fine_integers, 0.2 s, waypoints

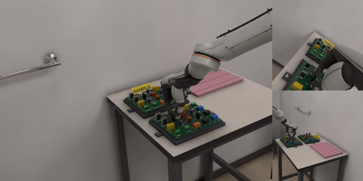R 531 186 53, 6 1 -100, 100 1 6, 5, tips 21 48 177, 23 85 178, 10 64 89, -14 61 79, -32 60 73. Base. Camera -331 739 654, 81 -39 -44, -47 -88 -8
53057,18592,5310,21891,22076,721,452,2055,4844,17657,2263,8455,17822,961,6398,8865,-1424,6117,7941,-3160,5961,7255,0,0,0

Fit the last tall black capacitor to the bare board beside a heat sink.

53019,18554,5235,21907,22077,699,592,2149,4820,17568,2286,8712,17746,956,6397,8849,-1444,6141,7897,-3104,5960,7290,-8,-6,0
